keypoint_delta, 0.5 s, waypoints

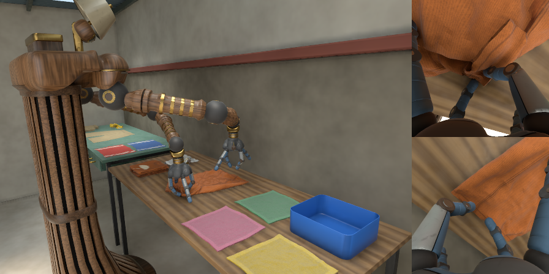R 151 546 1602, 0 100 0, -65 0 76, 37, tips 0 -28 179, 146 0 157, 0 28 179, -145 0 158. L -151 630 1419, 7 100 2, 94 -7 34, 22, tips 0 22 177, 143 0 160, 0 -20 177, -144 0 159. Base. Camera 649, -1 22 98, 100 4 0

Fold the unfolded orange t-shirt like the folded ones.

R500500500503500496497500503t500500500i500500500m500500500r501500501 L501501501499498498517499505t500494502i503500497m500505502r498500499
